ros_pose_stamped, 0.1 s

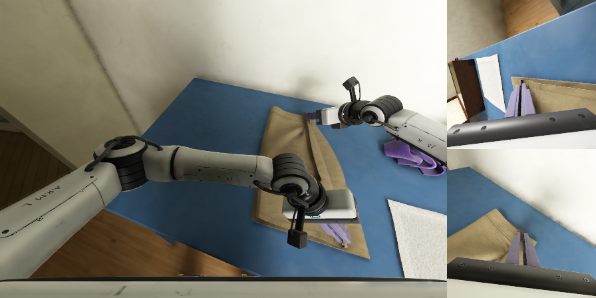R 664 -334 35, 72 19 -67, 26 -97 0, 8. L 237 -283 29, -23 -66 -72, 20 69 -70, 4. Base. Head 0 52. Camera 146 0 478, 62 0 -78, 0 -100 0
right_pose: {position: {x: 0.6644, y: -0.3342, z: 0.0345}, orientation: {x: -0.905, y: -0.121, z: -0.403, w: 0.053}}
right_gripper: {position: 0.0083}
left_pose: {position: {x: 0.2373, y: -0.2834, z: 0.0288}, orientation: {x: -0.137, y: -0.917, z: 0.368, w: 0.071}}
left_gripper: {position: 0.0042}
base: {forward: 0.0000, left: 0.0000, turn_left: 0.000}
head: {pan: 0.001, tilt: 0.900}

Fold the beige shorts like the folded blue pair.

right_pose: {position: {x: 0.6647, y: -0.3344, z: 0.0341}, orientation: {x: -0.905, y: -0.121, z: -0.403, w: 0.053}}
right_gripper: {position: 0.0403}
left_pose: {position: {x: 0.2366, y: -0.2836, z: 0.0289}, orientation: {x: -0.137, y: -0.916, z: 0.369, w: 0.073}}
left_gripper: {position: 0.0342}
base: {forward: -0.0001, left: 0.0000, turn_left: 0.000}
